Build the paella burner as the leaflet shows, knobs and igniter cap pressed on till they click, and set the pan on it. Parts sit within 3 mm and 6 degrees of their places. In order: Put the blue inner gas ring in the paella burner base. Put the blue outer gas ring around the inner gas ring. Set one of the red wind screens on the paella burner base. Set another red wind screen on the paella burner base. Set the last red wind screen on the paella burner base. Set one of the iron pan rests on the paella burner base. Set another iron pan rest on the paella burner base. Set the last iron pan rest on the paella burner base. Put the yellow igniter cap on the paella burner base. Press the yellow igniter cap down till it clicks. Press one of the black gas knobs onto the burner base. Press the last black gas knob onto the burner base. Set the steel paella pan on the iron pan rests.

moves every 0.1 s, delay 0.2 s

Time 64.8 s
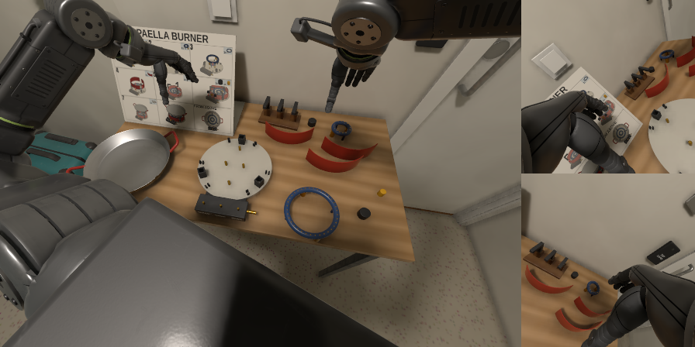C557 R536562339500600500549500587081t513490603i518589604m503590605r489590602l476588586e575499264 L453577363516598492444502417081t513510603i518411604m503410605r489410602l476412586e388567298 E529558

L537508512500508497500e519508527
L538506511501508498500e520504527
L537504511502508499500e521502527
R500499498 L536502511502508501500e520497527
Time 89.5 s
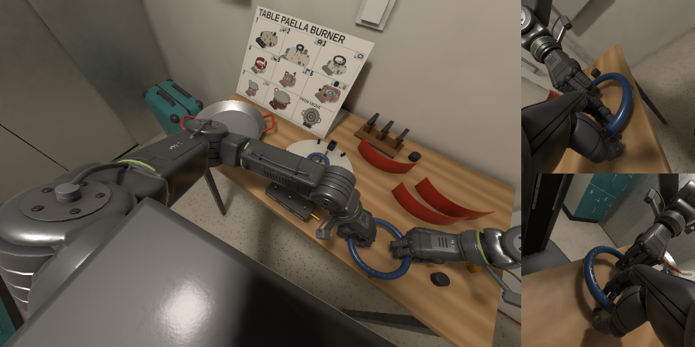C557 R584628274500600500406500534030t513518604i520560605m505560605r492534556l482533550e621551204 L553628285500600499406500535030t512482604i520439605m505439605r492466555l482467550e465588329 E529558

hold
Rt500505500i500495500m500496500 Lt500495500i500505500m500505500
hold
Rt500505500i500495500m500496500 Lt500495500m500505500
Rt500504500i500495500m500496500 Lt500496500i500505500m500505500
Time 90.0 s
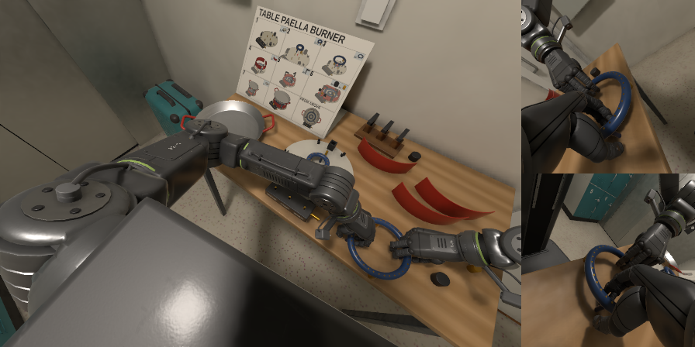C557 R584628274500600500406500534024t513521604i520557605m505558605r492534556l482533550e621551204 L553628285500600499406500535023t512479604i520443605m505443605r492466555l482467550e465588329 E529558

Rt500504500i500495500m500496500 Lt500496500i500505500m500505500
Ri500495500m500496500 Lt500496500i500505500m500505500
Rt500503500i500495500m500496500 Lt500496500i500505500m500505500
Rt500504500i500495500m500496500 Lt500496500i500505500m500505500
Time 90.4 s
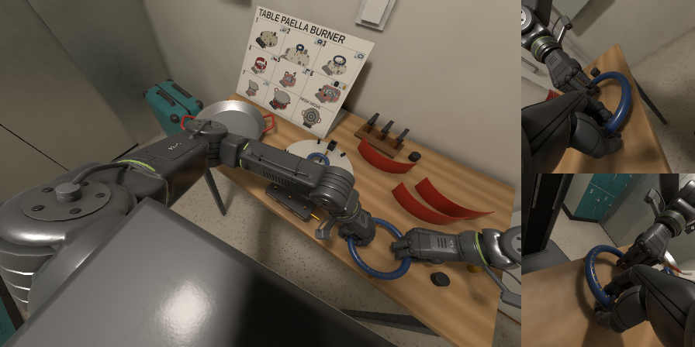C557 R584628274500600500406500534014t513525604i520551605m505553605r492534556l482533550e621551204 L553628285500600499406500535013t513474604i520448605m505448605r492466555l482467550e465588329 E529558

Rt500504500i500494500m500496500 Lt500496500i500505500m500505500
Rt500504500i500499499m500496500 Lt500496500i499500500m500506500
Rt500504500m500496500 Lt500496500m500506499
Rt500501500i499500499m500496500 Lt500499500i499504499m500502499
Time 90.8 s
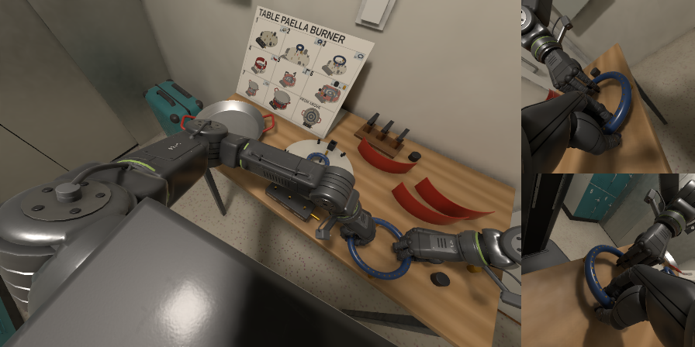C557 R584628274500600500406500534007t513529604i521549606m505548605r492534556l482533550e621551204 L553628285500600499406500535005t513470605i521450606m505453606r492466555l482467550e466588329 E529558

Rt500499500m500495500 Lt500495498i499507498m500503498l500500499
Rt500502499m500499499 Lt501490496i499508498m499505497r500500497l501500498
Rt500507498i499496499m500498498r500500498l500500499 Lt501487495m499506497
Rl500500498 Lt501488496l501500498
Rr500500497 L499499499i499507498r500500498l501500498
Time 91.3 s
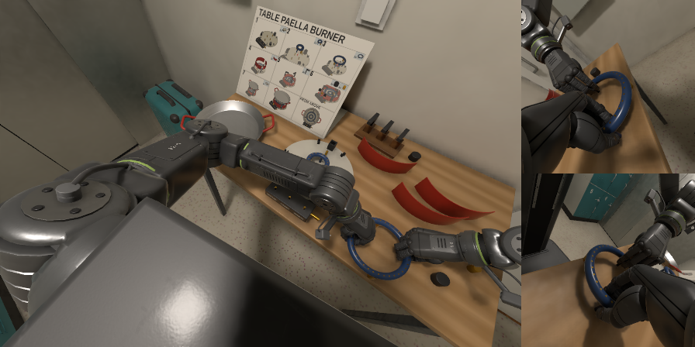C557 R584628274500600500406500534005t513530604i520549606m505546605r492534556l482533550e621551204 L553628285500600499406500535002t513468604i520452606m505455605r492466554l482467549e465588329 E529558

Rm500497499l501500498 Lr500500498
Rt501507498i500496499r500500498l501500498 Lr500500498l500500498
Rr500500498
Rr500500498l500500498 Lm500504498r500500498l500500498
Rr500500498l500500498
R498498500 L499498500
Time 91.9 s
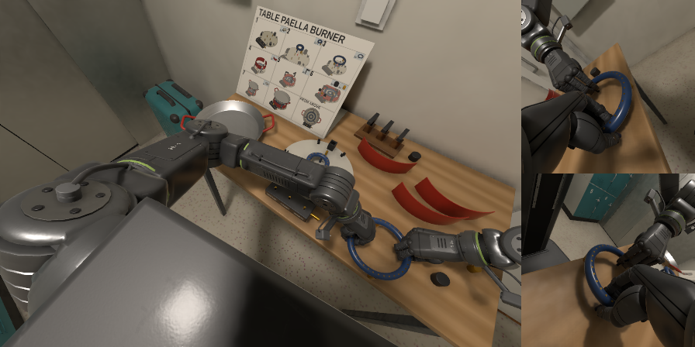C557 R584628274500600500406500534003t513532604i520548605m506546605r492533551l482533546e621551204 L553628285500600499406500535001t513468604i520453606m505456605r492466550l482467545e466588329 E529558

R498491500r500500498l500500498 L499491500r500499498l500499499
R498484501 L498484501
R495477506500501500500e501491502 L496477507500501500500
R491473513500503500500 L492473516500502500500
R484470525500505500500r500501499l500501499 L486470530500504500500
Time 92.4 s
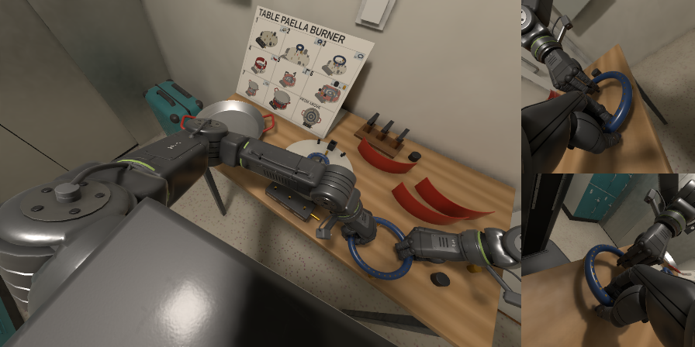C557 R584625274500600500406500534002t513532604i520548605m506545605r492533549l482533544e621549204 L553625285500600499406500535001t513468604i520453606m505456605r492465548l482466544e465586330 E529558

R478469535500506500500 L481469542500506500500m500503498r499499499l500499499
R473468544500508500500t500508497i499495498 L477469552500508500500
R470470549500509500500t501509497m499497499r500501499l500501499e497482549 L474470559500509500500
R468474553500510500500t501511496m499496498e494482554 L473473563500510500500
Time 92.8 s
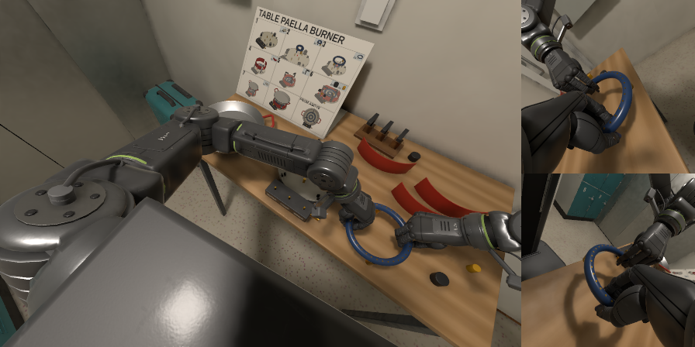C557 R579616283500600500408500539002t513532604i520548605m506545605r492534548l482534543e621546212 L549616296500600500408500539001t513468604i520453606m505456605r492465547l482466543e458578335 E529558

R466479554501510500500i499495498e490482556 L472478565500510500500
R465483555501510500500r499501499e485485559 L471482566500510500500
R465486556501510500500e481487559 L471486567500510500500
R465494556501510500500e477490559 L472493566500511500500
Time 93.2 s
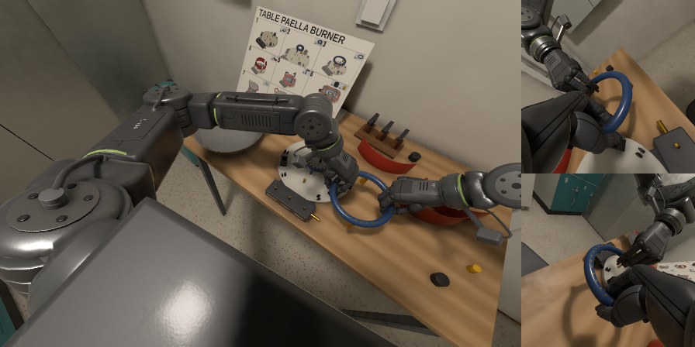C557 R569608301501600499413501549001t513532604i520548605m505545604r492535547l482535543e619539230 L540608317500600500413500549001t513468604i520453606m505456605r491464547l482465543e447570337 E529558

R466502554501510500500e474495557 L473502564500510500500e491491501
R471513547502509501500e475502550 L477513555500509500500e495493501
R476521537502507501500 L481521544500507500500e501498501
R484525525 L487524530500505500500e505504500
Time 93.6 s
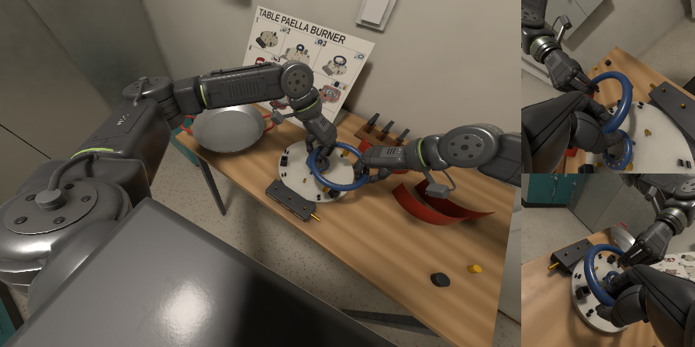C557 R559606319501600499419501559001t513533604i520548605m505544604r491535547l482535543e611537249 L531606339500600500419500559001t513468604i520453606m505456605r491464547l482465543e443567338 E529558

R490524515501503500500 L492524518501503500500e505507499
R495517507 L496517508
hold
Lm500502499r500499500
